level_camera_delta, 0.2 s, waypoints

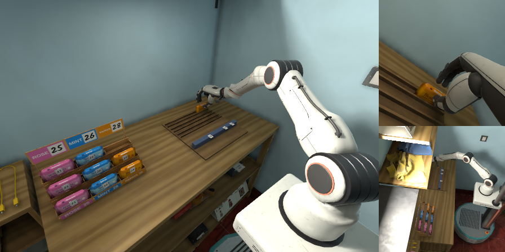R 112 594 1102, -30 89 34, -60 -45 66, 34, tips 21 39 176, 33 94 178, 9 95 177, -14 57 94, -30 55 85. Base. Camera 1493, 2 59 81, 100 -4 0

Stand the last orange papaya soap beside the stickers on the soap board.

R499517501497500498493t500503500i500496500m500496500r500500500l500500499 B500500500
